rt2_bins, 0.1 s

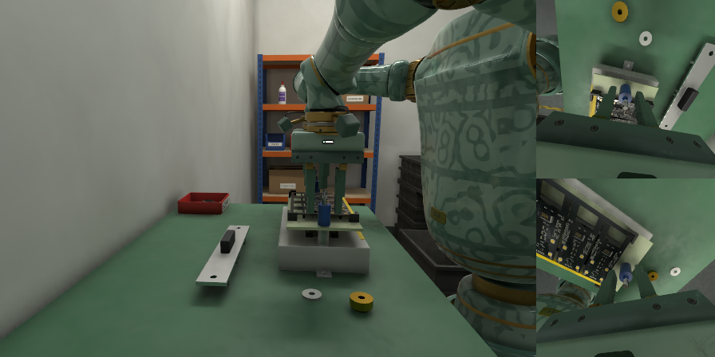R 389 -110 108, -1 0 -100, 66 -75 0, 33. L 406 114 110, 0 0 -100, 100 -7 0, 33. Base. Camera 499 654 249, 0 -99 -17, -100 0 0

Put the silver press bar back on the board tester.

0 129 128 139 128 128 128 179 129 128 139 128 128 128 179 128 128 128
